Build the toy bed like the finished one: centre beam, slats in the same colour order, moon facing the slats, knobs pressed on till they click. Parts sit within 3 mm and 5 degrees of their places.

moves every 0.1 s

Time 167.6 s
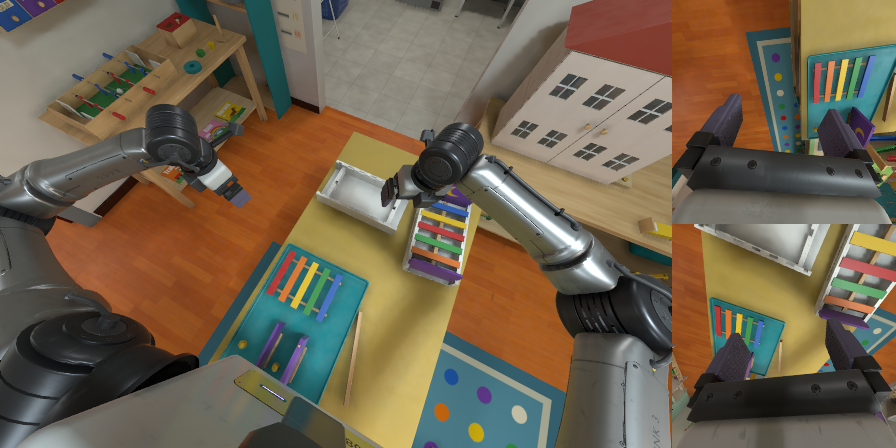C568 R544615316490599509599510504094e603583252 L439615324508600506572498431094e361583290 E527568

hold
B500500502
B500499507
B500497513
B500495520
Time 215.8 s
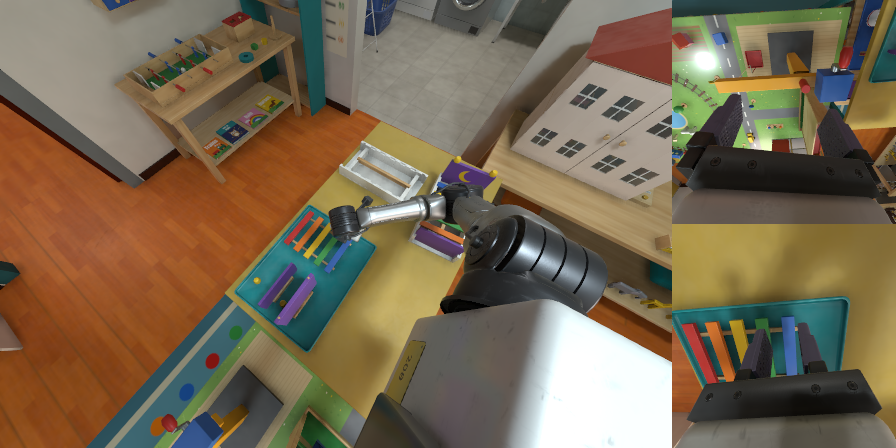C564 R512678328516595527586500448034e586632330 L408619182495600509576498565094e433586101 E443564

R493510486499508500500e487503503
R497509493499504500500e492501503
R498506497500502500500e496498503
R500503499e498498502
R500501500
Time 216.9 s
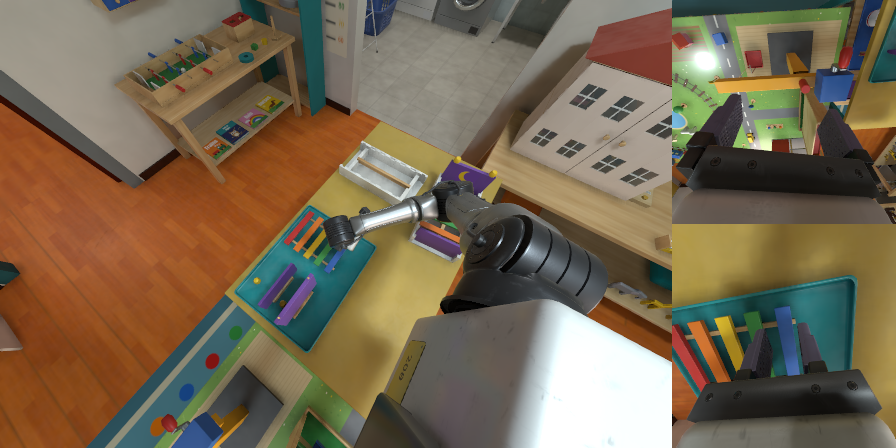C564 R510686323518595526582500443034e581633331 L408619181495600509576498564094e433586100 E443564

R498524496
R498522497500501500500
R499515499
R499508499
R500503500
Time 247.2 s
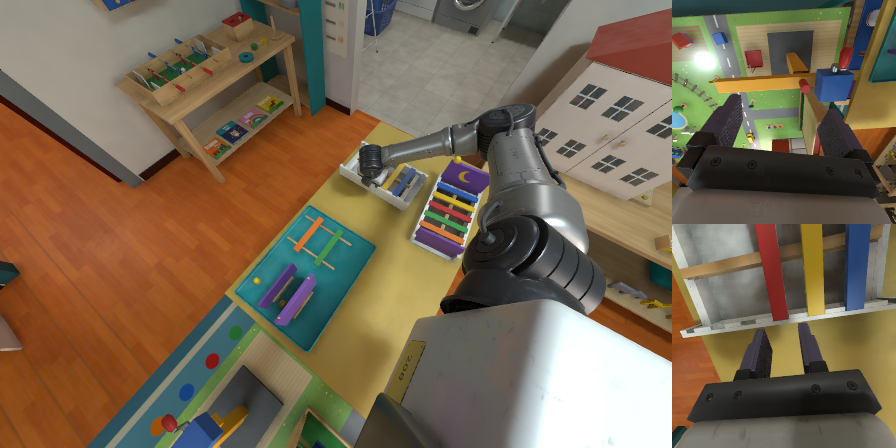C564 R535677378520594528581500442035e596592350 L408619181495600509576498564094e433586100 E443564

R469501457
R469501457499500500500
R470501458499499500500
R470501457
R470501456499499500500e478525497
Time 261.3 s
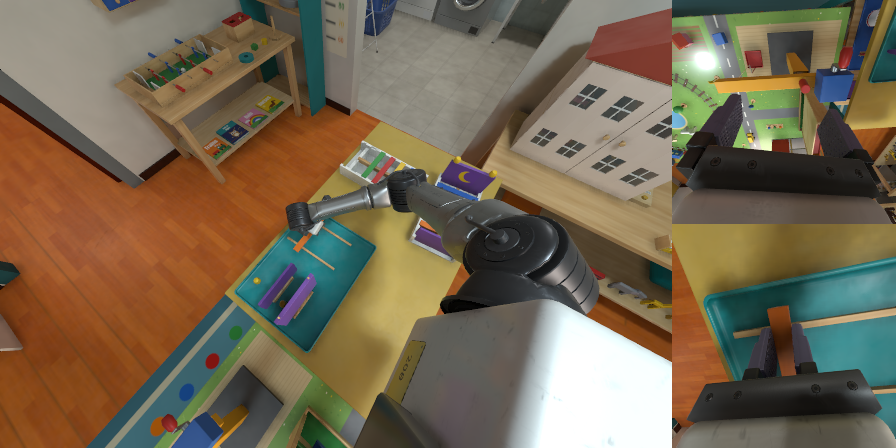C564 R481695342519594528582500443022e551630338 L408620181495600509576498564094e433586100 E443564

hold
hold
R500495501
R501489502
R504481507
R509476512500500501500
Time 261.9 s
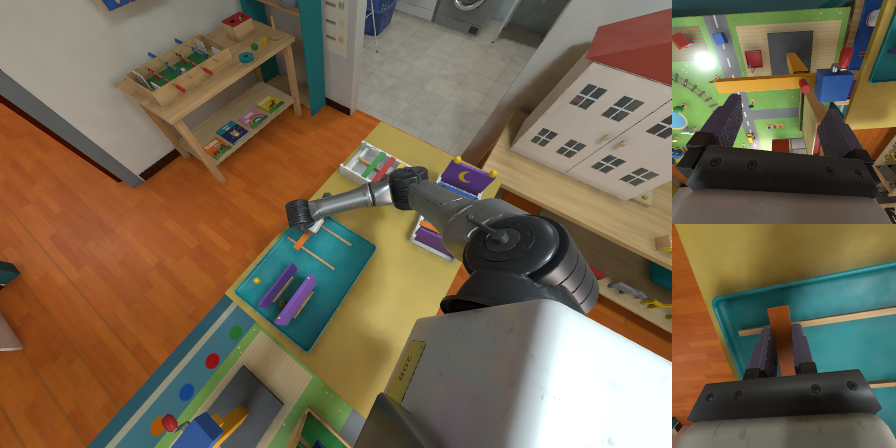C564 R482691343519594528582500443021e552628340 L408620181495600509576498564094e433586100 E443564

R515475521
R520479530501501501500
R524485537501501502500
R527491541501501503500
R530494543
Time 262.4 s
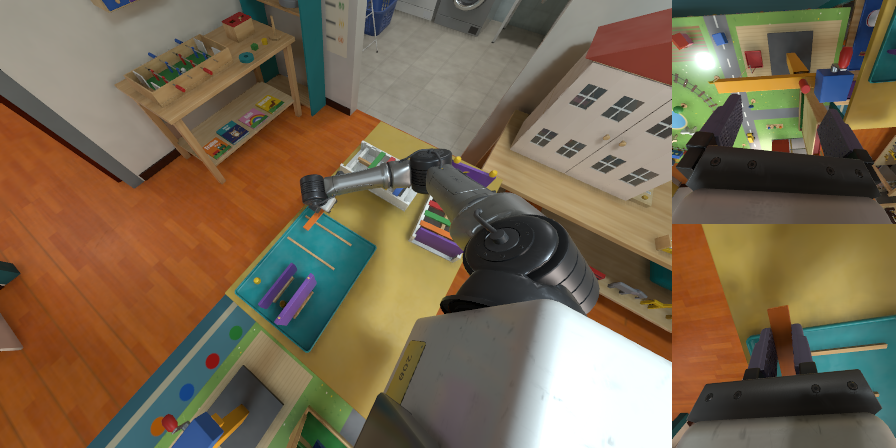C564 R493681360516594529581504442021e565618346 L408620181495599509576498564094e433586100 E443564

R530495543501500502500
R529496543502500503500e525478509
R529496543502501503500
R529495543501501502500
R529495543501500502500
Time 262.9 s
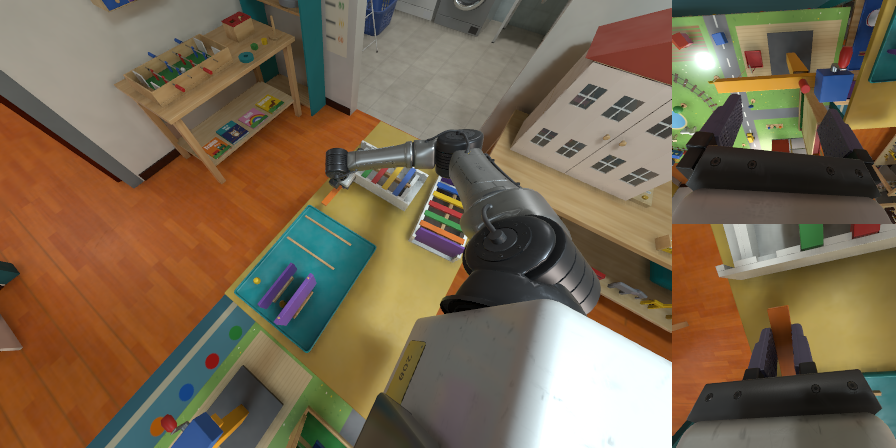C564 R509678384513594531581508441021e577607352 L408619182495600509576498565094e433586101 E443564

R529496543501500503500
R529495543502501503500
R529495543502501502500
R529496543501500502500
R528497542501500502500
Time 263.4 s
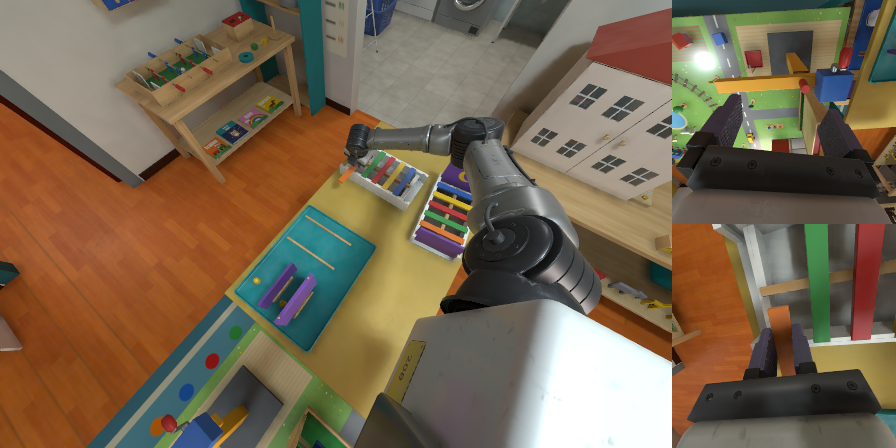C564 R524676408509594533580513441021e584600353 L408619182495600509576498565094e433586101 E443564

R527498539502501502500
R523501534502501502500
R519505528501500502500
R513509519
R508511511
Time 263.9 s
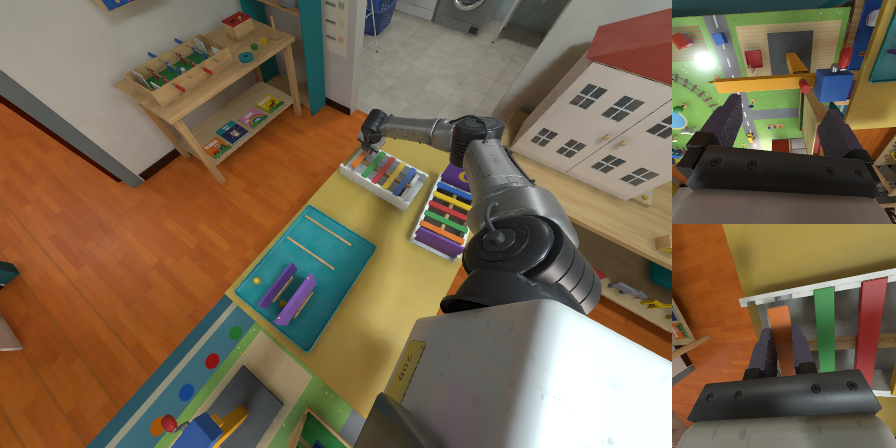C564 R536678424505594534579517441021e583600353 L408619182495600509576498565094e433586101 E443564

R503509505
R500506502
R500503500
hold
hold
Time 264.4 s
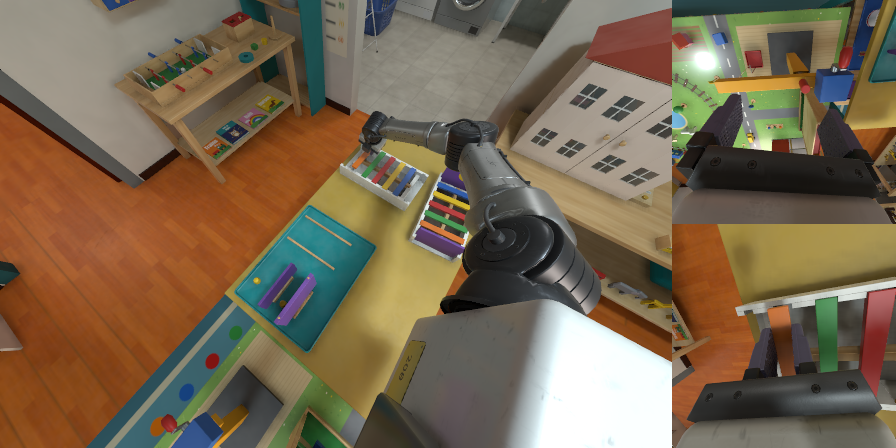C564 R537681426506594534579517441021e581602353 L408619182495600509576498565094e433586101 E443564

R500500500
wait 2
R500501500
R499504500
R499506499
R499506499
R500505500
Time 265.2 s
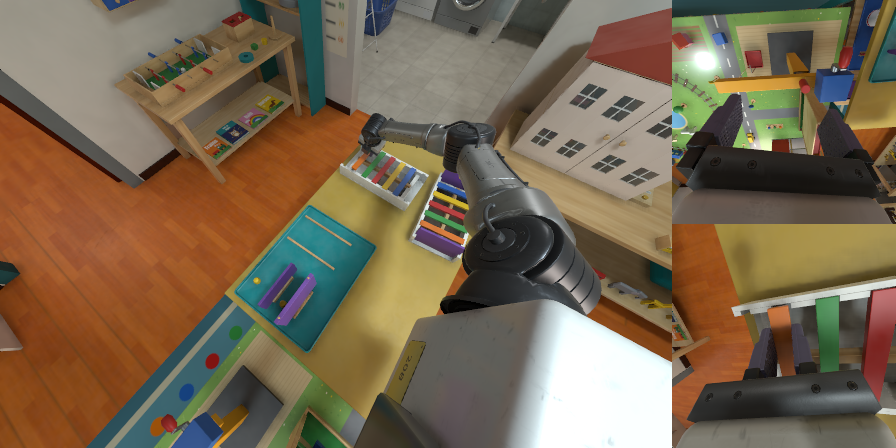C564 R536683425506594534579517441021e580604352 L408619182495600509576498565094e433586101 E443564

R500505501
R500503501501500500500
R500502501
R501501501502501499500
R501501501502500498500
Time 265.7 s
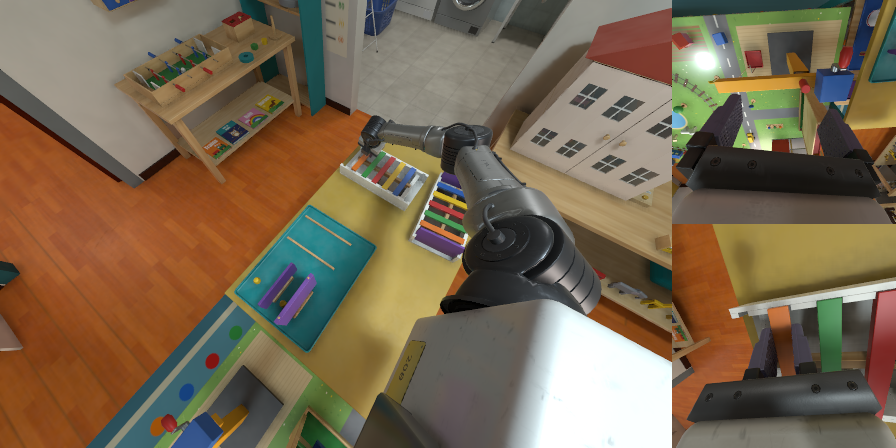C564 R536684426506593536579518441021e579605352 L408619182495600509576498565094e433586101 E443564

R502501500500500498500
R502501499498500497500
R501501499496500494500
R500502499494500492500
R499503500494500492500
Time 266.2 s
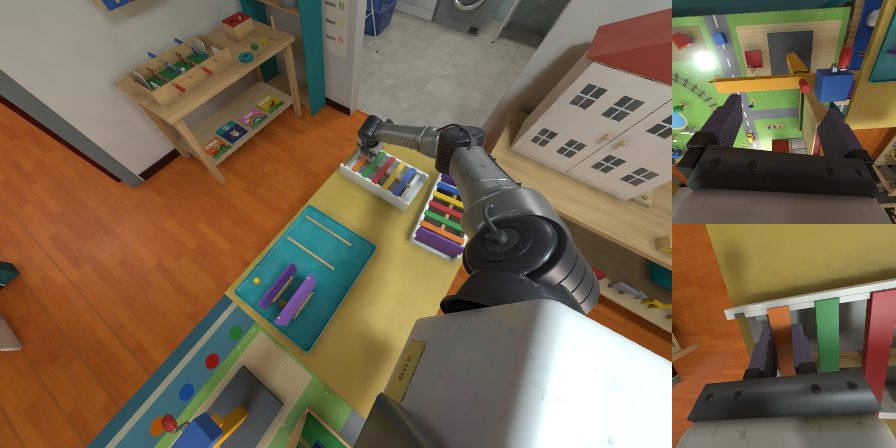C564 R537685426514594531580508440021e575606353 L408619182495600509576498565094e433586101 E443564

R499503500495500493500
hold
R500501500
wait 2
R500501500500500500514
hold
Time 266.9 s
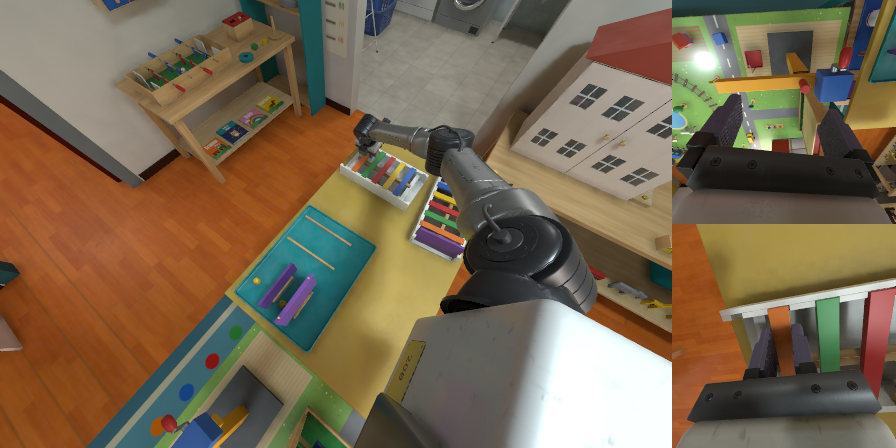C564 R537686426520594527580500440021e571607353 L408619182495600509576498565094e433586101 E443564

hold
hold
hold
hold
hold
hold
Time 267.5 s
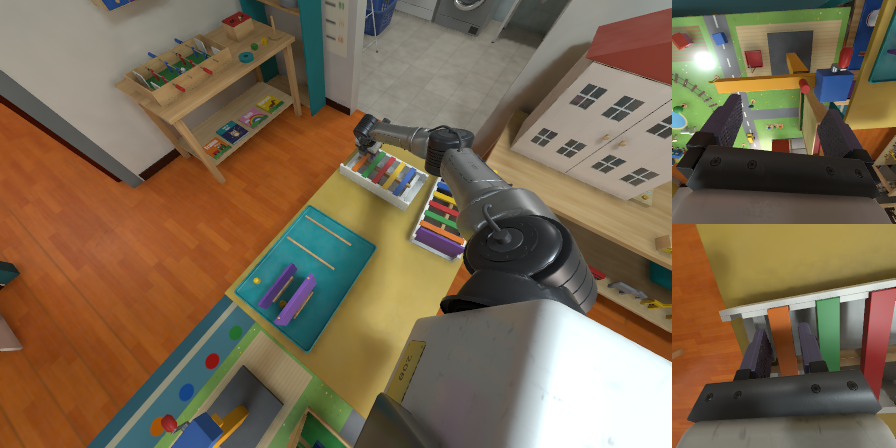C564 R537686426520594527580500440035e570608353 L408619182495600509576498565094e433586101 E443564

R499495499
R498489497500498500500
R497482495500496500500
R495479491500493500500
R491480485500489500500
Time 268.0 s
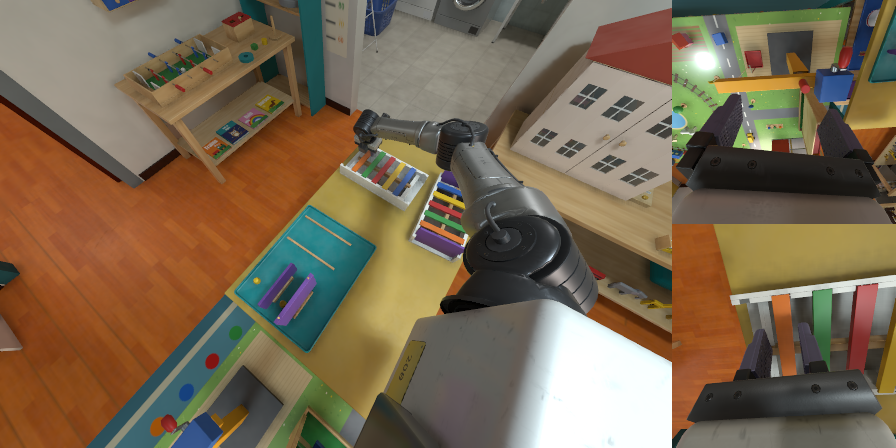C564 R535678422518594529585500447035e576603354 L408619182495600509576498565094e433586101 E443564

R487484479500486500500
R485490476499484500500
R484494474499482500500
R483497473500481500500
R483497473500481500500
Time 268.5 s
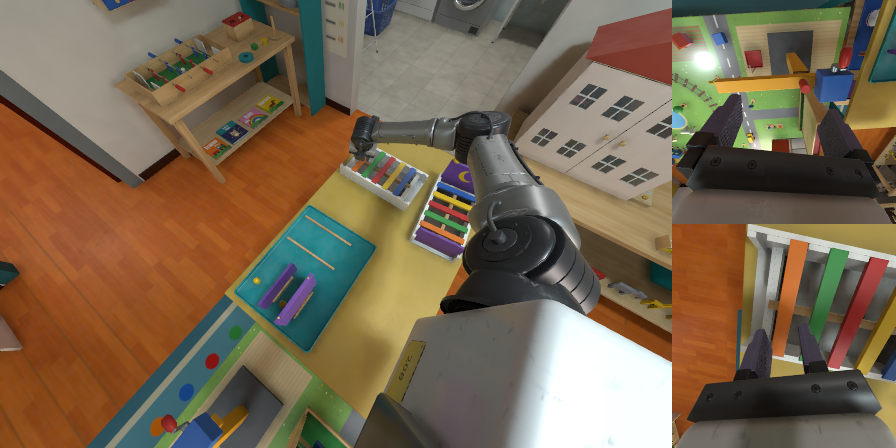C564 R526673409508594534597500476035e585597354 L408619182495600509576498565094e433586101 E443564

R483497473500481500500
R483496474500481500500
R483496474499481500500
R483497473499482500500
R483497472500482500500e503493501
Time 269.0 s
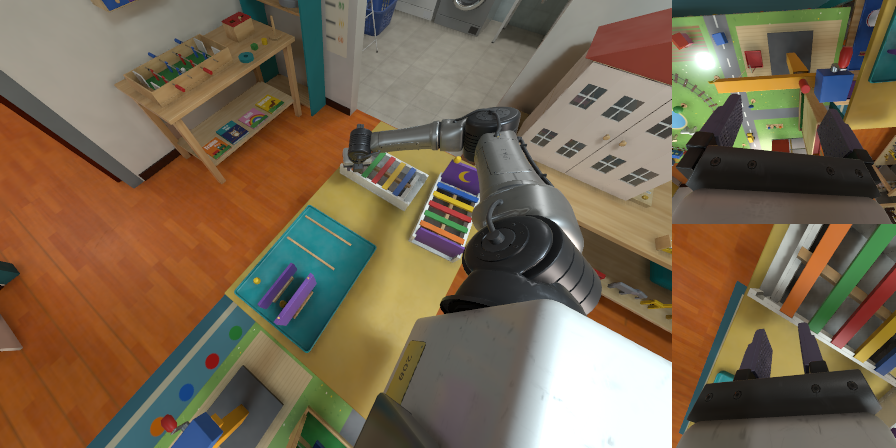C564 R517672394496594534599500511035e588594353 L408619182495600509576498565094e433586101 E443564

R483496472500481500500
R483495473500481500500
R483497473499481500500
R483497473499481500500
R483496473500482501500
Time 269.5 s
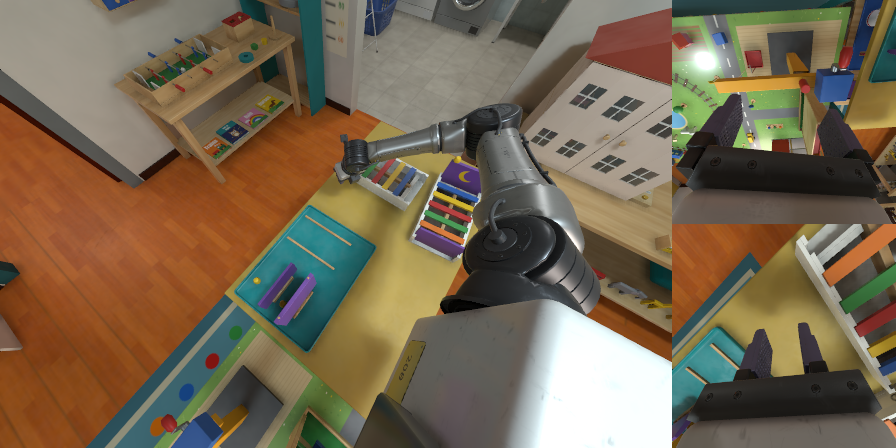C564 R508669380485594530589500545035e589593354 L408619182495600509576498565094e433586101 E443564

R483496473500482501500
R484497472500481500500
R483497472500481500500
R483496472500481500500
R484496472500482500500
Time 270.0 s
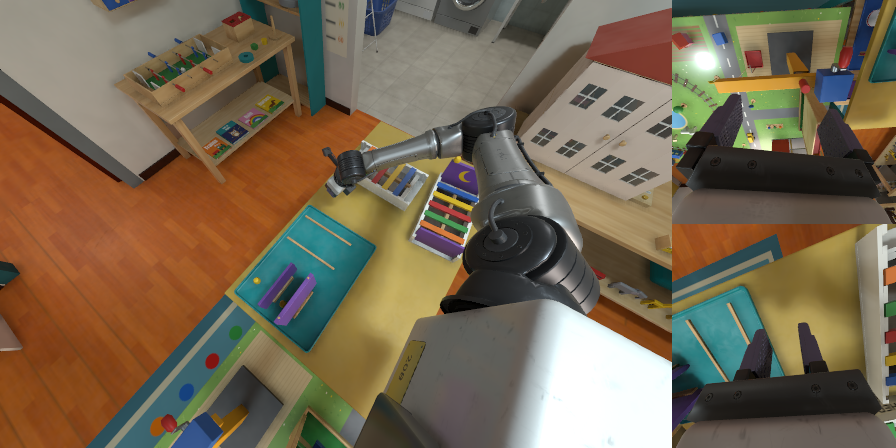C564 R499667365475594524568500573035e587595354 L408619182495600509576498565094e433586101 E443564

R484496472500482500500
R483496472499481500500
R483496472499481500500
R484496472500481500500
R484497472500481500500
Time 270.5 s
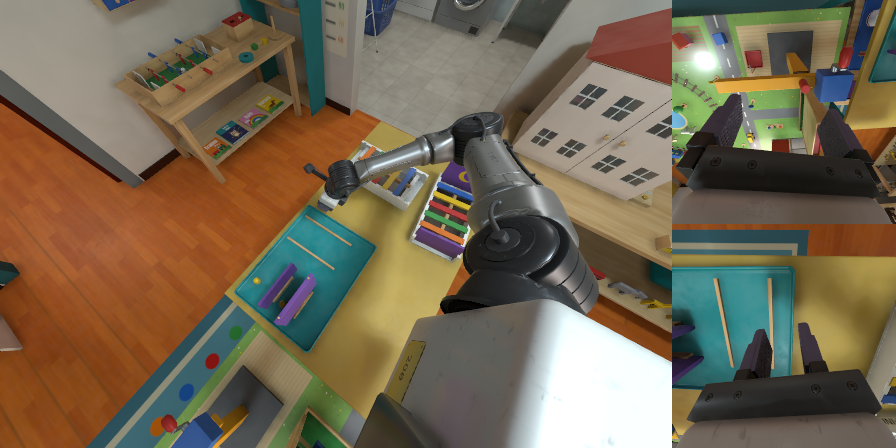C564 R490665349469594513538500592035e583598354 L408619182495600509576498565094e433586101 E443564

R484497472500482500500
R484496472500482500500e485506501
R484496471500481500500e484505502
R484496472500481500500
R484496472500482500500
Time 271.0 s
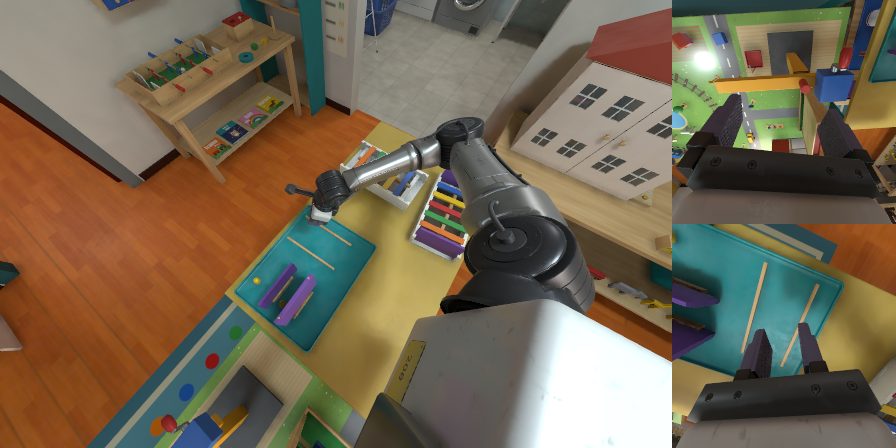C564 R481663334466594502504500600035e575602354 L408619182495600509576498565094e433586101 E443564

R484496472499482500500
R484496472499481500500
R485497472500481500500
R485496471500481500500
R485496471500482500500
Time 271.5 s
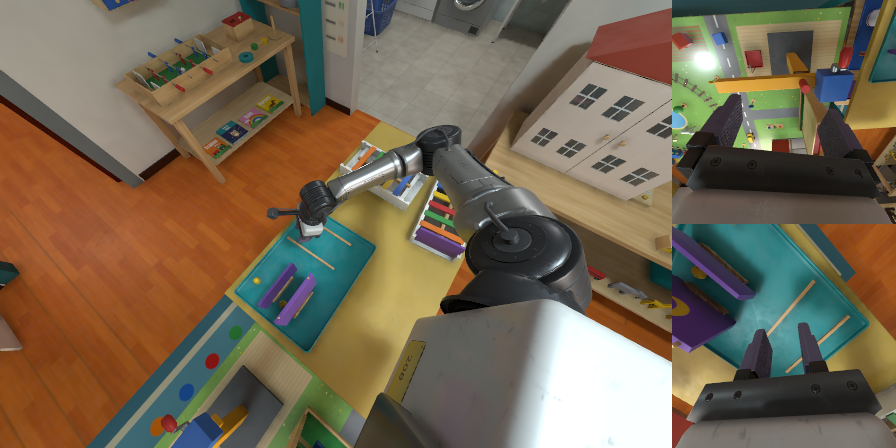C564 R473661319468594490470500595035e564607354 L408619182495600509576498565094e433586101 E443564

R484496472500482500500
R485497472500481500500
R485496472500481500500
R485496472500482500500
R485496472500482500500
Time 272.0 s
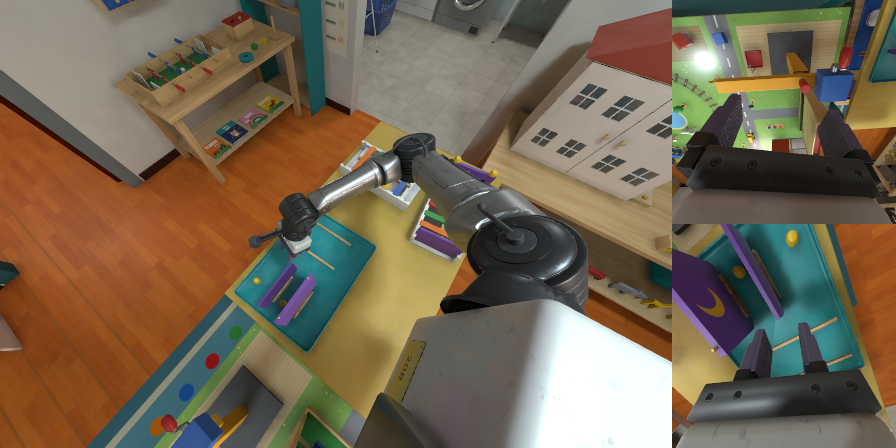C564 R465659303473594480439500579035e551611352 L408619182495600509576498565094e433586101 E443564

R486497473500482500500
R486499474500483500500e472501494
R488501477500485500500
R491504483500488500500
R494508488500491500500
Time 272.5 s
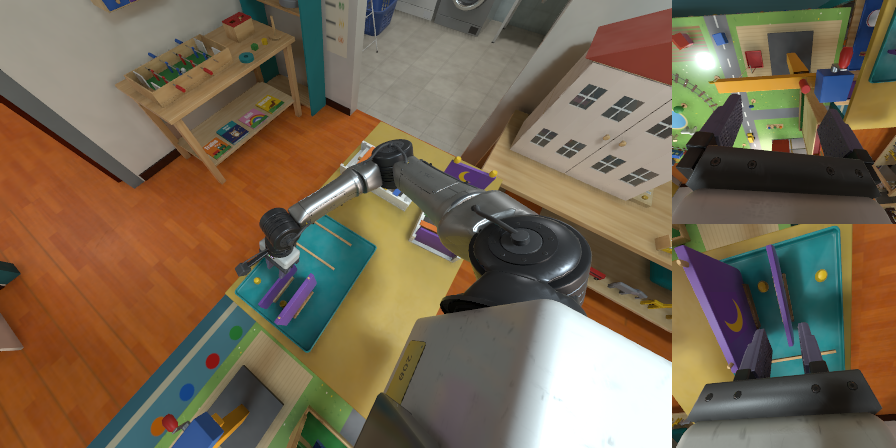C564 R459661291480594473420500560035e538614347 L408620181495600509576498564094e433587100 E443564

R497507493500495500500
R498505497500498500500
R499503499
hold
hold
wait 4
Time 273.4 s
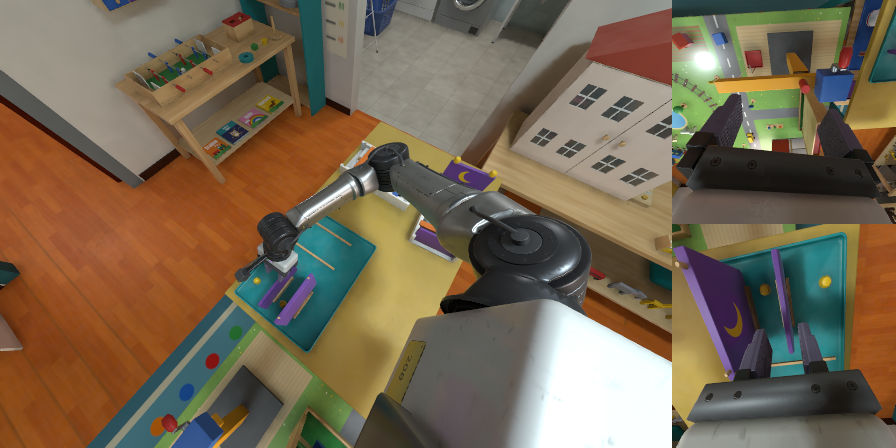C564 R458662289480594473418500557035e536615346 L408620181495600509576498564094e433586100 E443564

R498503498
R496508494
R493515490
R491520488
R491523488499501500500
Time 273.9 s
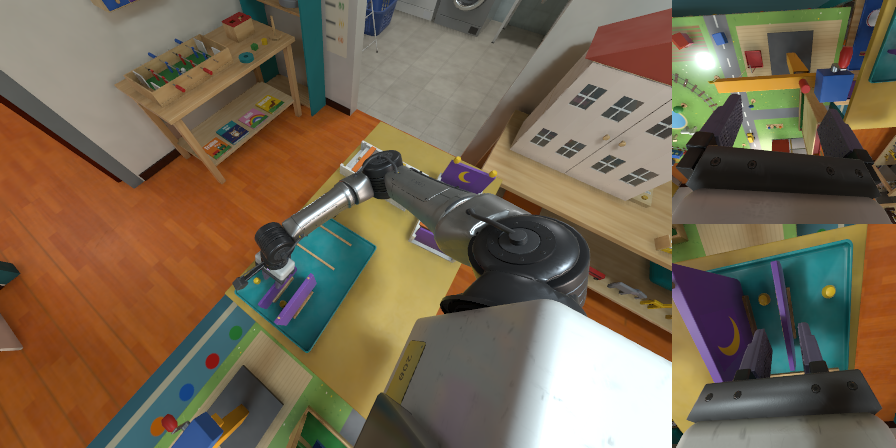C564 R455669285481594472418500557035e533618343 L408620181495600509576498564094e433586100 E443564

R492524490
R495524494
R497522497
R499519499
R500516499
